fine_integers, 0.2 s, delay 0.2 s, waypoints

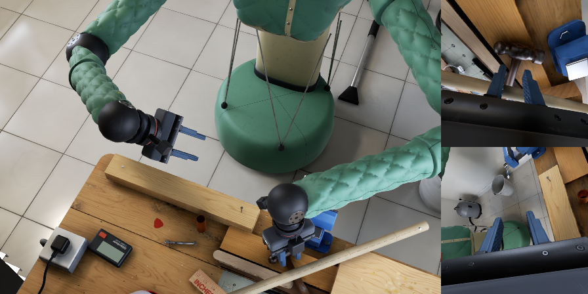R 795 14 221, -38 65 -66, 87 -1 -50, 41. L 904 301 59, 16 18 -97, -74 67 1, 29. Camera 1375 327 1300, -48 -21 -85, -39 92 -1
79470,1447,22072,-17825,-14526,-1598,4064,90392,30051,5917,-11777,26664,1524,2901

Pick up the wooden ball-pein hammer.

79466,1402,22076,-17827,-14524,-1596,4064,90803,30670,2544,-11777,26657,1517,2901
